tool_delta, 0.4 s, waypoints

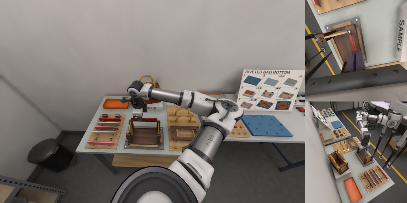R -76 525 388, 0 100 0, 4 0 100, 4. Base. Camera 669, 0 70 72, 100 0 0

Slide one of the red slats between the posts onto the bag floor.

R499500547500500500496 B500500500
